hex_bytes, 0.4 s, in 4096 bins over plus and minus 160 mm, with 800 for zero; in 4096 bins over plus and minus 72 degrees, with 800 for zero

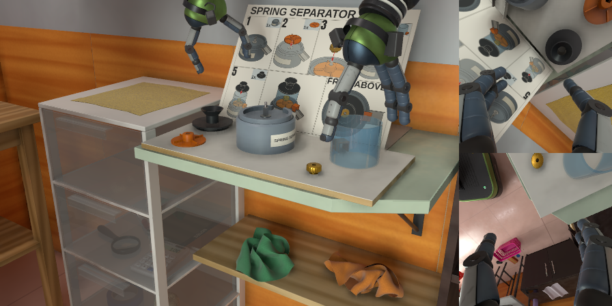R 195 216 688, 0 100 0, 84 0 54, 126, tips 0 -75 146, 12 74 147, -12 74 147. L -19 191 1101, 29 94 18, -95 31 -6, 93, tips 0 55 146, 12 -54 147, -12 -54 147. Camera 354, -1 35 94, 100 2 0

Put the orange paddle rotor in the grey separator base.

800800800800800800000800800800800800800800800800B339E68A07508C1B5558B8007B07FC8008527F88008527F8
